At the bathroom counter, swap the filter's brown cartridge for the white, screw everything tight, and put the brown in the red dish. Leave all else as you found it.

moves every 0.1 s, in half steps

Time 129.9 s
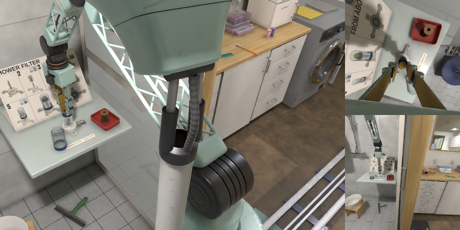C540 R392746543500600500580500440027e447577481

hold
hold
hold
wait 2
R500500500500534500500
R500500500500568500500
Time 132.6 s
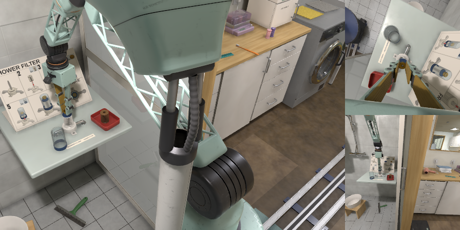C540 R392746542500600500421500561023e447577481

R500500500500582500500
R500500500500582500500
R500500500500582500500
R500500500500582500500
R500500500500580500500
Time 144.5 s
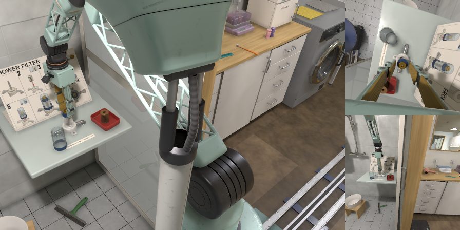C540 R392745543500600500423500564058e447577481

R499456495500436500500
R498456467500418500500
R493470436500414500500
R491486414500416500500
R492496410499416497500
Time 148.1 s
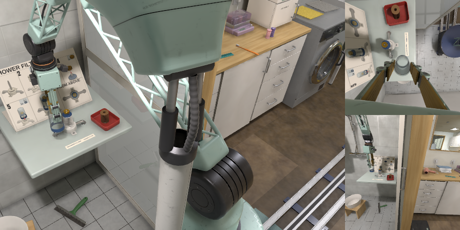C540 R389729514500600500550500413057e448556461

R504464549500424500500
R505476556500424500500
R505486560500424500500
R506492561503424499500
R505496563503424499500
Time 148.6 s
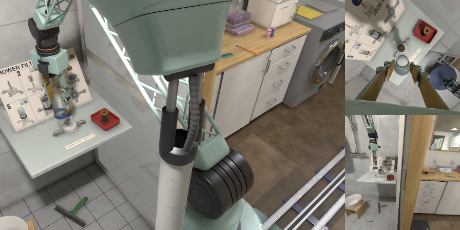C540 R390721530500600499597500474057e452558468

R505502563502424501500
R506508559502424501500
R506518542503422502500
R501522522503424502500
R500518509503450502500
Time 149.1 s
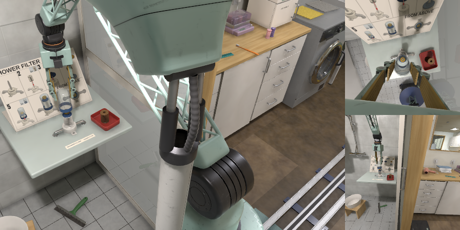C540 R392724542500600499592500538057e452565475

R501506503502482501500
hold
hold
hold
R500516500
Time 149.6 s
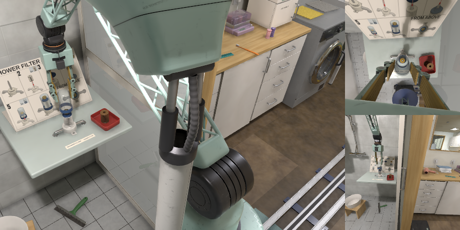C540 R392725543500600500586500552057e452565475

R500534500
R499546502
R500544500
R500548500
R500554500
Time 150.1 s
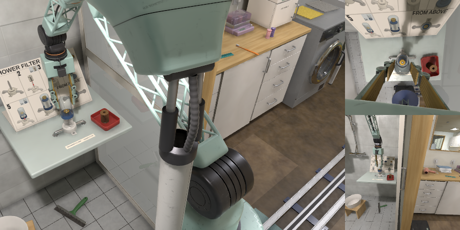C540 R392736543500600499586500552057e449572478

R500554500
R500552500
R500536500
R500522500
R501510498
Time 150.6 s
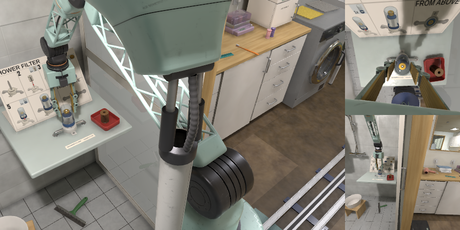C540 R392748543500600500586500552057e447579482

R500508500
hold
R500502500
hold
hold
R500502500500534500500
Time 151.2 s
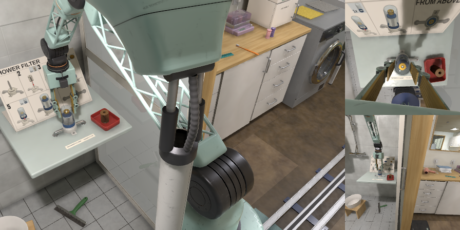C540 R392749543500600500586500551057e446579482

R500502500500570500500
R500502500500584500500
R500502500500584500500
R500502500500584500500
R500502500500584500500
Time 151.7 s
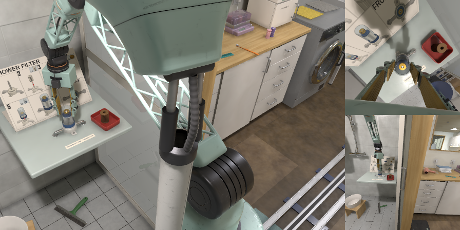C540 R392749543500600500598500482057e446579482

R500502500500584500500
R500502500500584500500
R500502500500582500500
R498502499500582500500
R498502499500584500500
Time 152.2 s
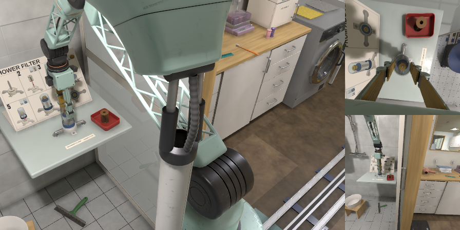C540 R392749543500600500558500418057e446579482

R500502500500584500500
R499502502500582500500
R499502502500582500500
R499502502500582500500
R499502502500584500500
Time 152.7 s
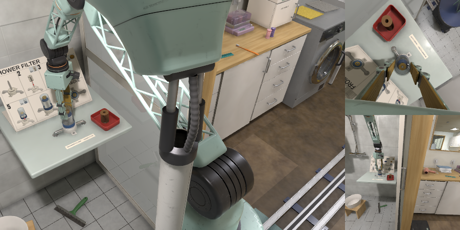C540 R392749543500600500483500401057e446579482

R499502502500584500500
R499502502500582500500
R499502502502582501500
R499502502502584501500
R499502502500584500500
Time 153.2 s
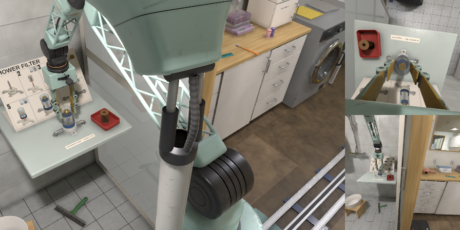C540 R392749542500600500419500442057e446579482

R499502502500584500500
R499502502500584500500
R499502502502582501500
R499502502502582501500
R499502502502584501500
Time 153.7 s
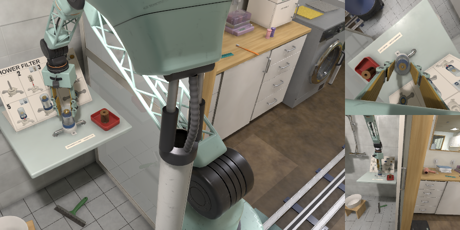C540 R392749542500600500401500516057e446579482

R499502502500584500500
R499502502500582500500
R499502502500582500500
R500502500500584500500
R500502500502584501500
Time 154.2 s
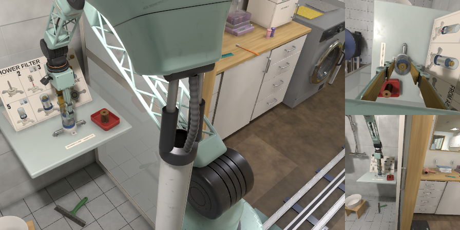C540 R391749542500600500441500581057e446580482

R500504500500584500500
R500504500500584500500
R500504500502582501500
R500504500502582501500
R500504500500582500500
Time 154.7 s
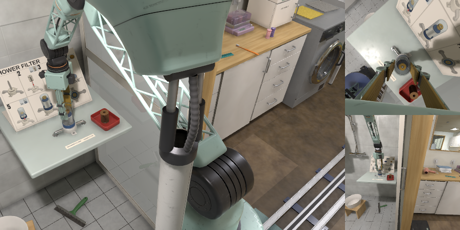C540 R391749543500600500507500600057e446580482

R500504500500584500500
R500504500500574500511
R500504500500542500500
hold
R500500500
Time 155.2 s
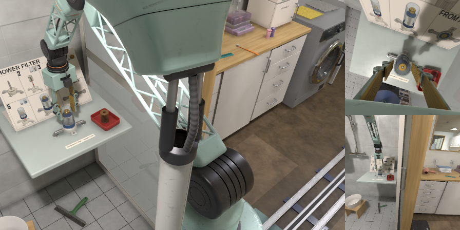C540 R391750543500600500561500580068e446580482

R500498500502490501500
R500500500500460500500
R500500500500432500500
R500500500500420500500
R500498500500418500500
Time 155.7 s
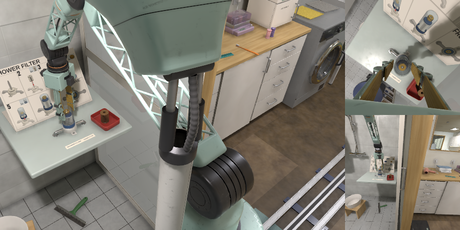C540 R392750543500600500523500597068e446580482

R500500500500418500500
R500500500500420500500
R500500500500420500500
R500500500500420500500
R500500500500418500500
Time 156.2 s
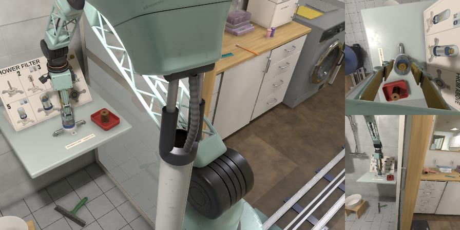C540 R391750543500600500456500590068e446580482

R500500500500420500500
R500498500500420500500
R500500500500420500500
R500500500500420500500
R500500500500420500500
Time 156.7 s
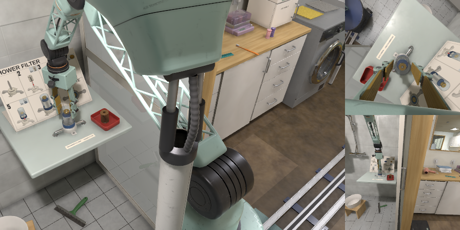C540 R391749543500600500404500528068e446579482

R500500500500420500500
R500500500500420500500
R500500500500420500500
R500500500500420500500
R500498500500420500500
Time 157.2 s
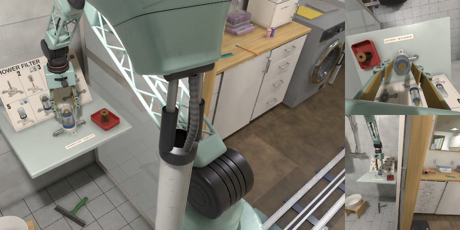C540 R391750543500600500408500461068e446579482

R500500500500420500500
R500500500501420498500
R500500500501420498500
R500500500500428500500
R500500500500456500500
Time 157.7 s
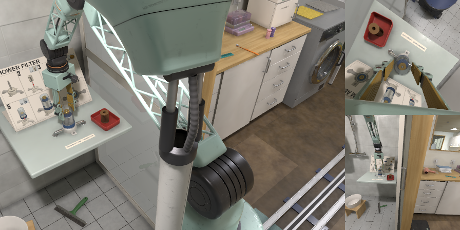C540 R391749542500600500465500406068e446580482

hold
hold
R500500500500502500460
R500500500500500500460
R500500500500500500460
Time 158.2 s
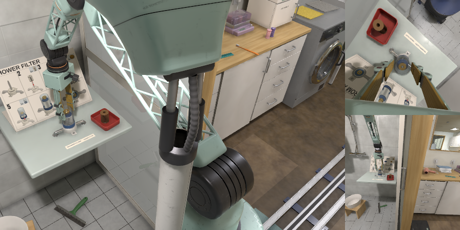C540 R391749542500600500471500404061e446580482

R500500500500500500460
R500500500500500500490
R500500500500500500490
R500500500500500500490
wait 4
R500500500500534500500
R500500500500568500500
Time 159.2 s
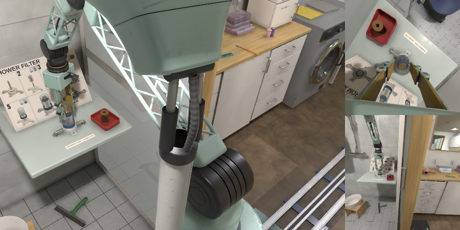C540 R391749543500600500462500407057e446580482

R500500500500582500500
R500500500500580500500
R500500500500580500500
R500502500500580500500
R500502500500580500500
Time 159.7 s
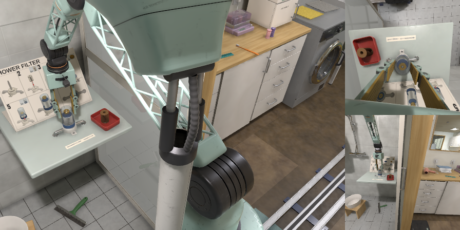C540 R392749543500600500412500452057e446580482

R500502500500580500500
R500502500500580500500
R500502500500580500500
R500502500500582500500
R500502500500582500500
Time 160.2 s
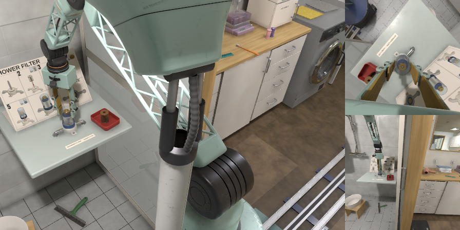C540 R392750543500600500405500532057e446580482

R500502500500580500500
R498502499500580500500
R498502499500582500500
R498502499500580500500
R500502500500580500500
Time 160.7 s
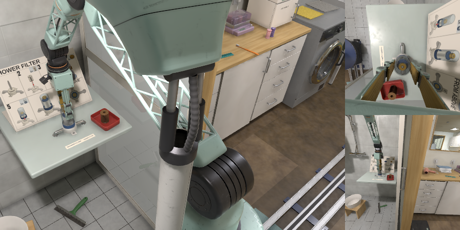C540 R392750543500600500453500589057e446580482

R500502500500580500500
R500502500500580500500
R497502501500580500500
R497502501500580500500
R497502501500582500500
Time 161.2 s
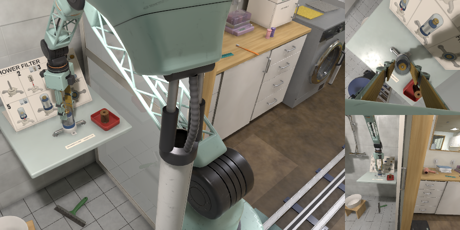C540 R392750543500600500519500598057e446580482

R499502502502578501511
R499502502502550501500
R500502500500518500500
hold
R500498500500494500500
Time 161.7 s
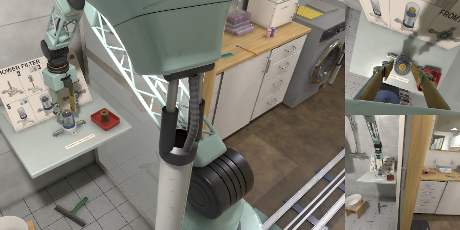C540 R392750543500600500561500579068e446580482

R499498502500468500500
R500500500500438500500
R500502500500420500500
R500500500500418500500
R500500500500418500500
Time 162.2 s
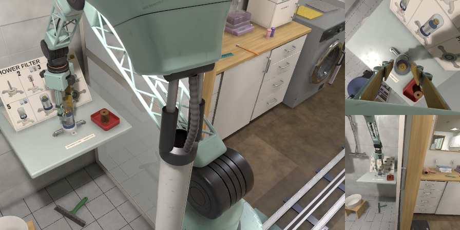C540 R392750543500600500518500598068e446580482

R500500500500418500500
R500500500500418500500
R500500500500418500500
R500500500500418500500
R500500500500418500500
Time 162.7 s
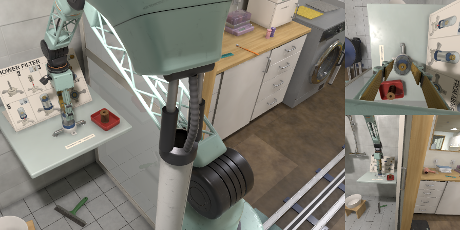C540 R392750543500600500438500579068e446580482

R500500500500420500500
R500500500500420500500
R500500500500418500500
R500500500500418500500
R500500500500418500500
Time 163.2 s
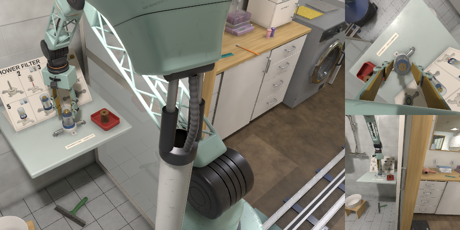C540 R392750543500600500401500514068e446580482

R500500500500418500500
R500500500500420500500
R500500500500420500500
R500500500500418500500
R500500500500418500500
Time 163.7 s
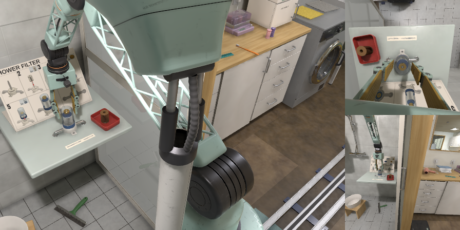C540 R391750543500600500414500448068e446580482

R500500500500418500500
R500500500500418500500
R500500500500418500500
R500500500500420500500
R500500500500420500500
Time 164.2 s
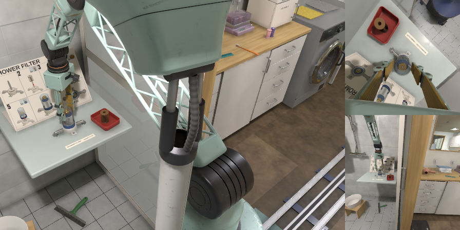C540 R391750543500600500482500402068e446580482

R500500500500418500500
R500500500500418500500
R500500500500440500500
R500500500500474500500
hold
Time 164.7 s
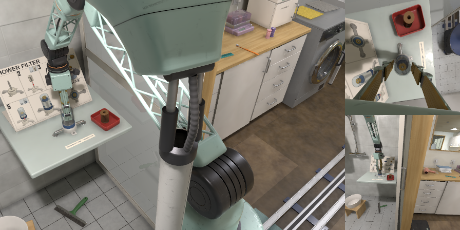C540 R392750543500600500539500408068e446580482

R500500500500500500460
R500500500500500500460
R500500500500500500460
R500500500500500500460
R500500500500500500490
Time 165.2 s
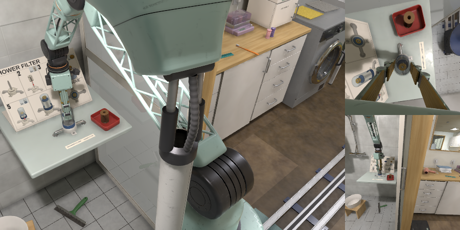C540 R392750543500600500539500408057e446580482

R500500500500500500490
R500500500500500500490
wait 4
R500500500500536500500
R500500500500570500500
R500500500500584500500
R500500500500584500500
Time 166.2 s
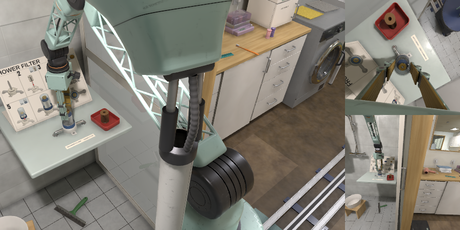C540 R392750543500600500491500400057e446580482

R500500500500584500500
R500500500500584500500
R500500500500584500500
R500500500500582500500
R500500500500582500500
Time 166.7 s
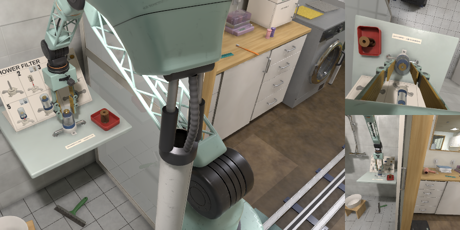C540 R392750543500600500429500430057e446580482

R500500500500584500500
R500500500500584500500
R500502500500584500500
R500502500500584500500
R500502500500584500500
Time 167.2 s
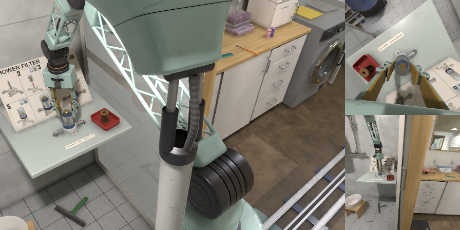C540 R392750543500600500400500508057e446580482

R500502500500584500500
R500502500500584500500
R500502500500584500500
R500502500500584500500
R500502500500578500500
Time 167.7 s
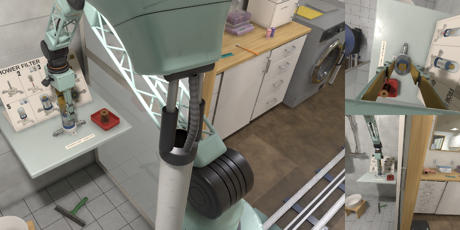C540 R392750543500600500435500576057e446580482

R500502500500558500500
R500500500500538500500
R500500500500530500500
R500500500500530500500
R499500502500530500500
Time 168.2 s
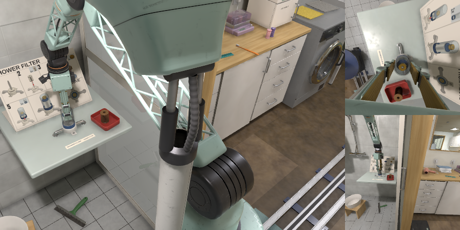C540 R392750543500600500466500594057e446580482

R499500502500530500500
R500500500500530500500
R500500500500532500500
R499500502500532500500
R499500502500530500500
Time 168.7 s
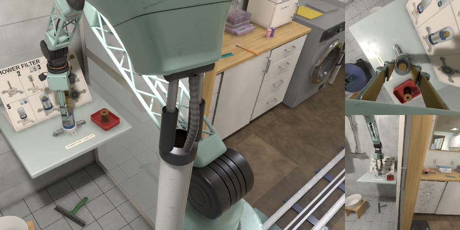C540 R392750543500600500489500599057e446580482

R499500502500532500500
R500500500500530500500
R500500500501524503500
R500500500501520503500
R500500500498494499500
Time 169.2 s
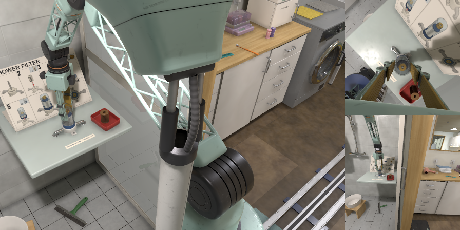C540 R392750542499600500509500600057e446580482

hold
hold
hold
hold
R500500500500504500500
R500500500500512500500
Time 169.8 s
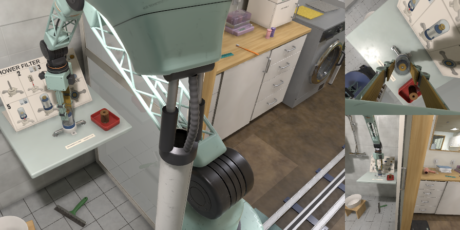C540 R391750543501600500505500600057e445580482

R500500500500518500500
R500500500500518500500
hold
R500500500500508500521
hold
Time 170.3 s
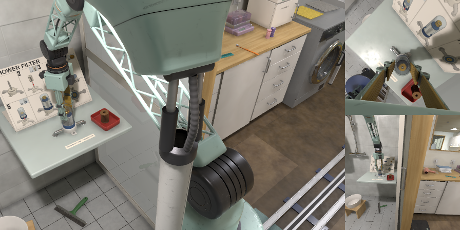C540 R391750543501600500514500599057e445581482

hold
hold
hold
hold
R500496500
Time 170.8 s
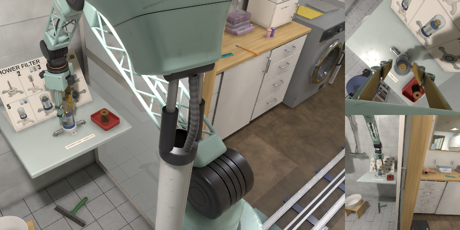C540 R391750543501600500516500599078e445581482

R502476501
R502450501
R501422498
R503408495
R513406485
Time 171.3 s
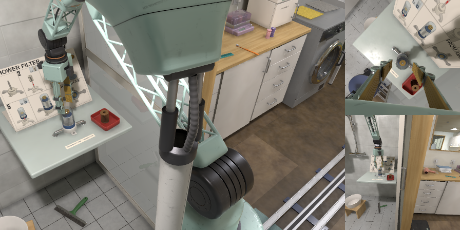C540 R392738542500600500516500599078e450571478

R528412472
R537420459
R544426451
R545430450
R543436453
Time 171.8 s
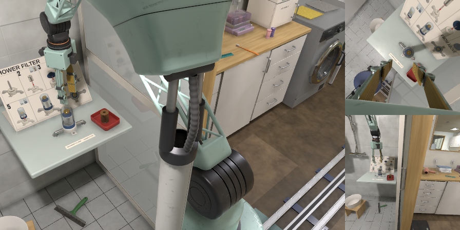C540 R400716533500600501516499599078e460550466

R533452462
R524468474
R511486488
hold
hold
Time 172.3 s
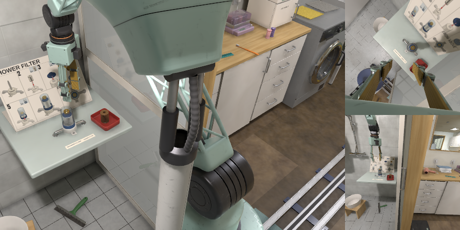C540 R407706526500600501516499599078e465543460

hold
R501500498
hold
hold
hold
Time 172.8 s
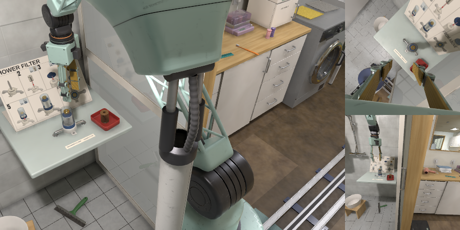C540 R407707526501600500516500599078e465543461

hold
hold
hold
hold
hold
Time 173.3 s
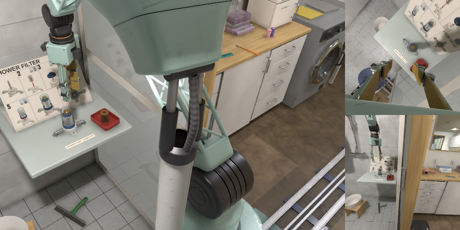C540 R407707526501600500516500599078e465543461

done
